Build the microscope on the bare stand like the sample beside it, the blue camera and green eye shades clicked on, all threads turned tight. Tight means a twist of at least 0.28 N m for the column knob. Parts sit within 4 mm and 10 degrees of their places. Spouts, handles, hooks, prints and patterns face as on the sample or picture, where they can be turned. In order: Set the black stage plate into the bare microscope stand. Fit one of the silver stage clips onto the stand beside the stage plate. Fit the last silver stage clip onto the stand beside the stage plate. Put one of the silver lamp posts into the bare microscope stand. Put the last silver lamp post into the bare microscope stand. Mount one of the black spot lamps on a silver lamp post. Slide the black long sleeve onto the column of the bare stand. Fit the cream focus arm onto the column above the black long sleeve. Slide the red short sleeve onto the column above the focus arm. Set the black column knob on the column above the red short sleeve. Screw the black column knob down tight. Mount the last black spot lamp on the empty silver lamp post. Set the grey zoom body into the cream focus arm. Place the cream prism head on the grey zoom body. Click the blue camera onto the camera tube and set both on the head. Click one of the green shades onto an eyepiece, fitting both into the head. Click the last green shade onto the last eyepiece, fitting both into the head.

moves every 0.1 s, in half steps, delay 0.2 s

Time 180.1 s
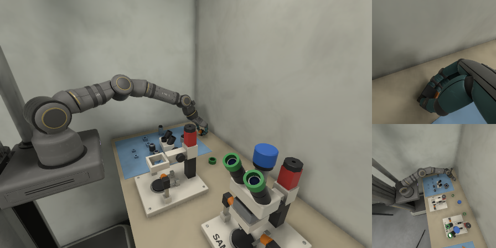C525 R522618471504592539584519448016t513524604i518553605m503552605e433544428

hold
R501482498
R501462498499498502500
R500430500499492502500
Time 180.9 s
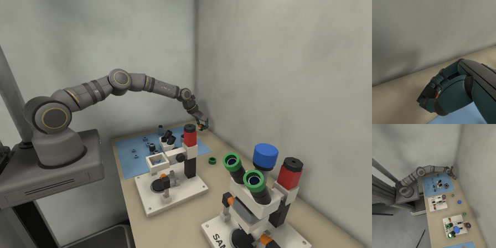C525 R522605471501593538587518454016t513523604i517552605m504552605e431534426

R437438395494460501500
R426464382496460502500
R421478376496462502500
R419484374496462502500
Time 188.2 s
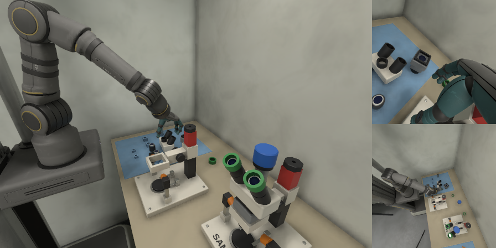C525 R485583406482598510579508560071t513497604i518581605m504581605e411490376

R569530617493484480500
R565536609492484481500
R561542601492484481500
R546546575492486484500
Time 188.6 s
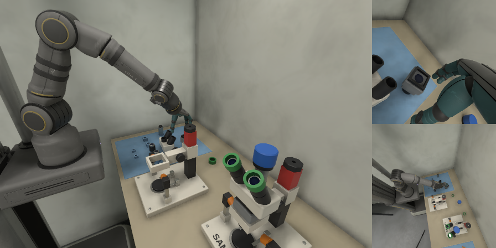C525 R496588424492600504574503567070t513498604i518581605m504581605e423495380

R528548546494490488500
R513538520496494492500
hold
hold
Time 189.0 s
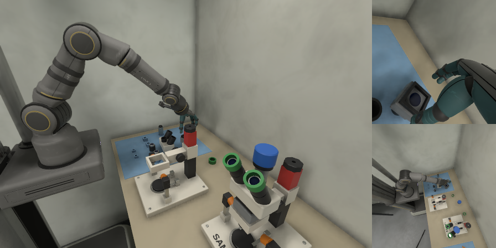C525 R502595434499600500569501572070t513498604i518581605m504581605e431501385

hold
hold
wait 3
R500502500
hold
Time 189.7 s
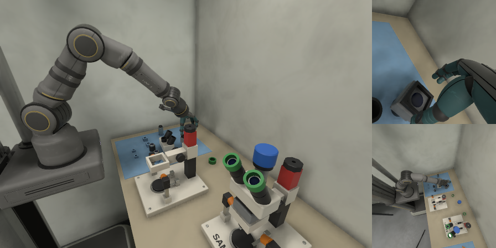C525 R502596434500600500569500572070t513498604i518581605m504581605e432501385

hold
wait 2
R500512497
R500524497
R500534497
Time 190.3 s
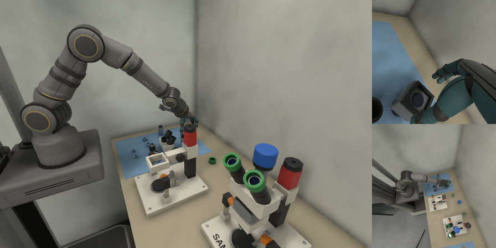C525 R502597434500600500569500572070t513498604i518581605m504581605e432501385

R501536498
R500536500
R501536498
R500534500
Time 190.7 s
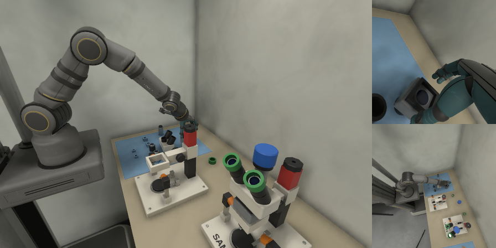C525 R502602434500600500569500572070t513498604i518581605m504581605e435504383

R500530500
R500520500
hold
hold
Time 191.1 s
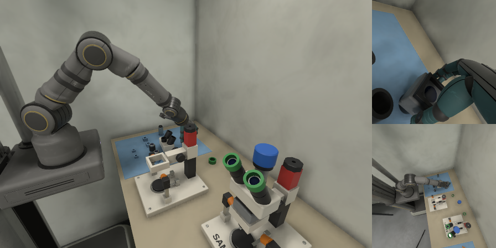C525 R502607434500600500569500572070t513498604i518581605m504581605e438507382

Rt500503500i500498500m500497500
Rt500509500i500492500m500491500
Rt500512500i500489500m500488500
Rt500512500i500489500m500488500
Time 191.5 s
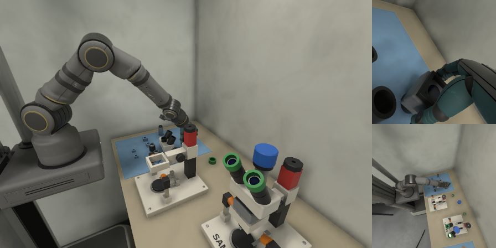C525 R502608434500600500569500572064t513501604i518578606m504577605e438507382

Rt500502500i500499500m500499500
Rt501514499i500494500m500497499
R501500498t502528495i500485498m500493498
Rt502534493i499480497m500489498
hold
Rt502535491i499477496m500486498
hold
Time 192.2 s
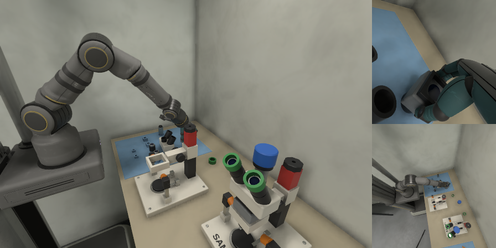C525 R502608434500600500569500572050t513509605i517571605m503571605e439507382

Rm500486497
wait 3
R500482500
R500460500500498500500
R500428500500490500500
R500402497500480500500
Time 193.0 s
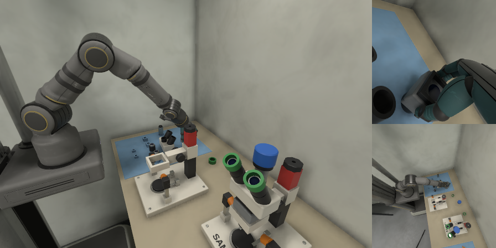C525 R502607434500600500569500572049t513509605i517570605m503571605e438506382

R495380484500468500500
R486372465500460500500
R474382438500454500500
R465402414500450500500
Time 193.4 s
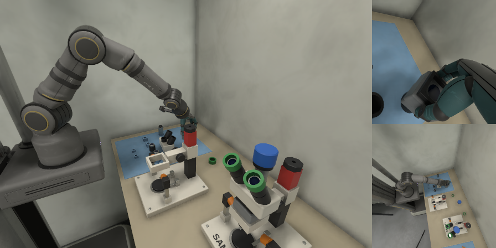C525 R502593433500600500561500580049t513509605i517570605m503571605e430500381

R455422394500448500500
R452436381500448500500
R448442373500448500500
R446446372502448501500
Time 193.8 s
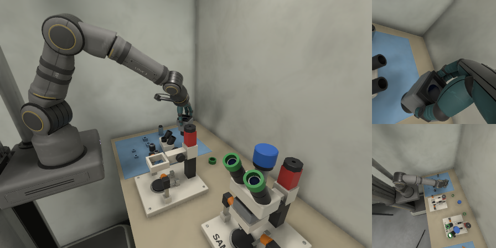C525 R497577420501600500537500593049t513509605i517570605m503571605e421494374

R446448372502446501500
R446448372502446501500
R447448370499446502500
R447450370499448502500
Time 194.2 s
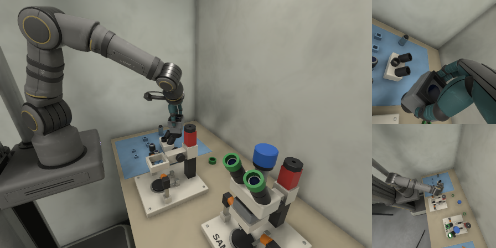C525 R488569400501600500509500600049t513509605i517570605m503571605e416492369

R450460377499448502500
R453476387500448500500
R463514412500450500500
R475548436500456500500t501535491m501486497
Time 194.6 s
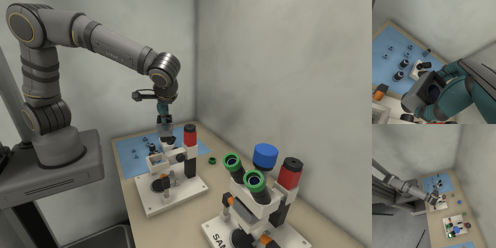C525 R479561377501600500477500597049t513509605i517570605m503571605e414492366

R486566465499466502500
R495560484499476502500
R498538496499486502500
hold
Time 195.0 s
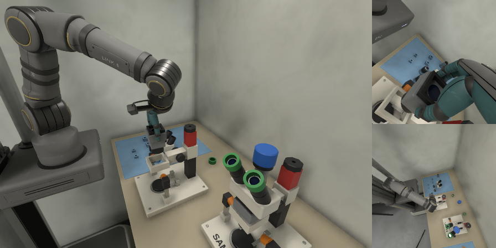C525 R476570369501600500457500590049t512509605i517570605m503571605e418495362

hold
hold
R500498500
hold
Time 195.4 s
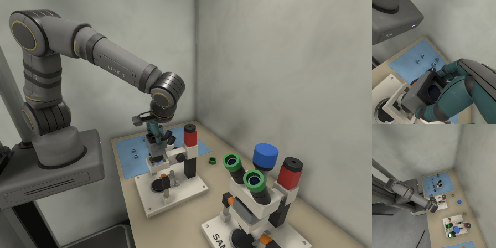C525 R476572369500600500454500589049t512509605i517570605m503571605e420495361

R500500500
R500502500500498500500
R498506499
R500508500
R500510500
R500512500
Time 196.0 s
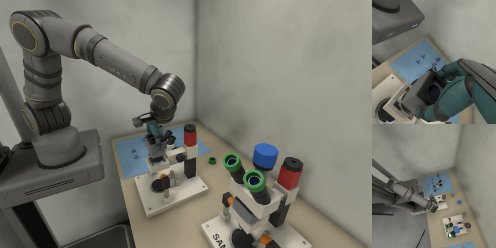C525 R476573369500600500454500589049t512509605i517570605m504571605e420496361

R500510500
hold
hold
hold
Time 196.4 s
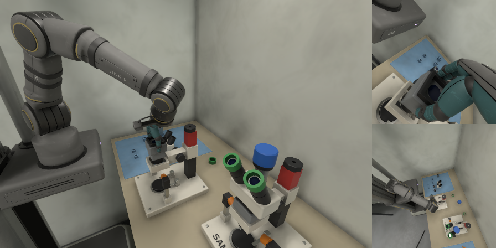C525 R476575369500600500454500589049t512509605i517570605m504571605e421496361

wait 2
R500512500
R501528498
R501544498
R501546498500498500500
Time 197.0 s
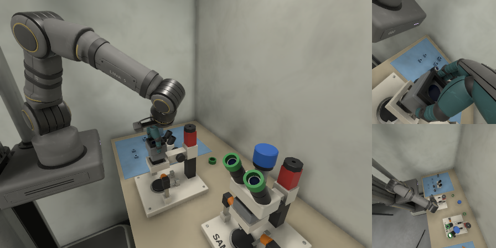C525 R476578369500600500454500589049t512509605i517570605m504571605e421497360

R500540500
R500530500
R500518500
hold
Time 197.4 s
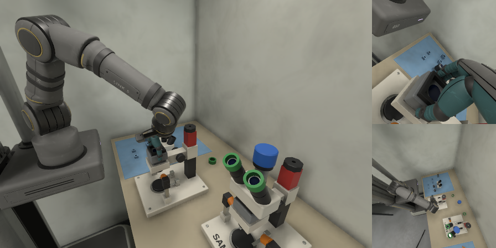C525 R476584369500600500453500588049t512509605i517570605m504571605e424499359

Rt503535491
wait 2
R502502501t501518498i500488499m500493499
Rt499500500i500499500m500499500
Rt500499500i500501500m500501500
Rt500499500i500502500m500502500
Rt500499500i500502500m500502500
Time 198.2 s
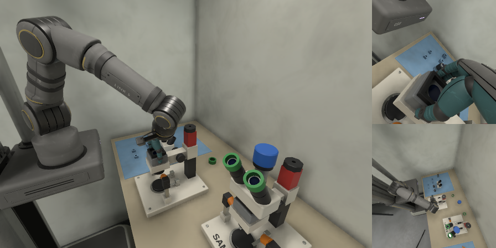C525 R476585369500600500453500588052t512507605i517571605m503571605e424499358

Rt500498500i500503500m500503500
Rt500492499i500507500m500507500
Rt501495500i500505500m500505500
Rt501498500i500502500m500502500
Ri500499500m500499500
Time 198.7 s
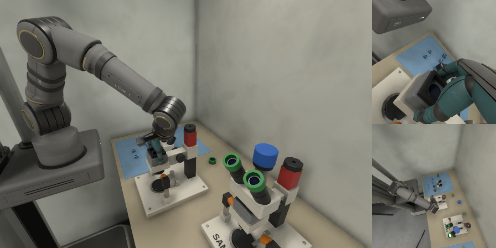C525 R476586369500600500453500588063t512501604i517577606m503577605e425499358

R500488500t500497500i500503500m500502500
R500470500t500497500i500503500m500503500
R500444500500496500500
R500420500500488500500
R500414510498476499500
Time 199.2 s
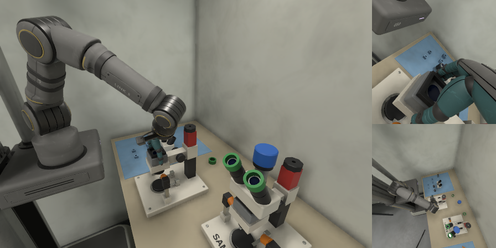C525 R476583369500600500453500588070t512498604i518581606m503580605e423498359

R500424523496466499500
R501448546494458498500
R500476563493454500500
R500500577493452500500
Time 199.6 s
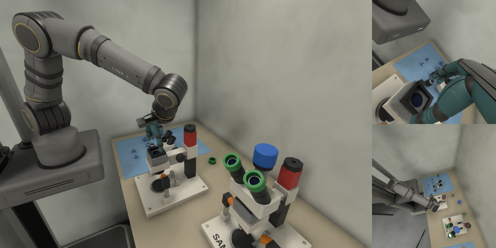C525 R476571370501600499442502581071t513497604i518581606m503581605e421496363

R501518586492450501500
R500526593492450501500
R501532596493452502500
R499532597494452501500
